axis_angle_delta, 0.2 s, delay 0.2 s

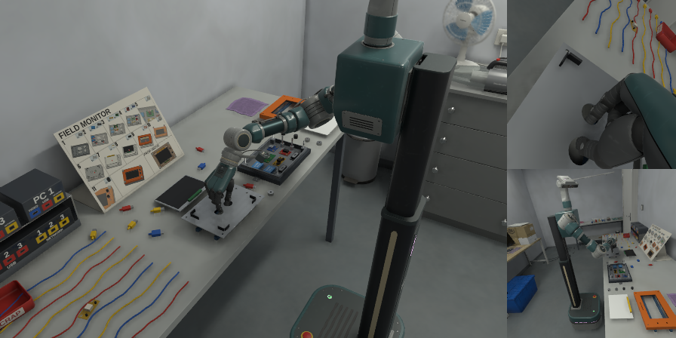R 412 210 850, 0 4 -100, 5 100 4, 7, tips 15 31 124, 15 61 126, 7 45 65, -10 42 57, -21 41 52. Base. Camera -233 1048 1715, 44 -70 -57, -85 -52 -2

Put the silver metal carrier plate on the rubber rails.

position: 0.0 0.2 -1.6; rotation: 0.67 -0.73 -0.12 0.3; gripper: 0.0; thumb: 0.0 0.7 -0.2; index: 0.1 -0.8 -0.2; middle: 0.0 0.0 0.0; ring: 0.0 0.0 0.0; little: 0.0 0.0 0.0
base: 0.0 0.0 0.0
